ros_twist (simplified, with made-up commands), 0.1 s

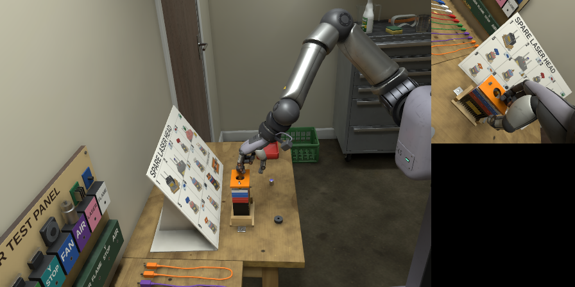R 517 -71 158, 0 0 -100, 99 -14 0, 22, tips 13 15 104, 13 64 105, 5 37 62, -9 34 56. Base. Camera 586 769 734, 3 -87 -49, -100 2 -10

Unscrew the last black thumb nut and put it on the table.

twist: {linear: {x: 0.128, y: 0.005, z: -0.005}, angular: {x: 0.00, y: 0.00, z: 0.00}}
gripper: {position: 0.022}
thumb: {thumb_x: 0.000, thumb_y: 0.000, thumb_z: 0.000}
index: {index_x: 0.000, index_y: 0.010, index_z: 0.000}
middle: {middle_x: 0.000, middle_y: 0.000, middle_z: 0.000}
ring: {ring_x: 0.000, ring_y: 0.000, ring_z: 0.000}
cmd_vel: {linear: {x: 0.000, y: 0.000}, angular: {z: 0.00}}
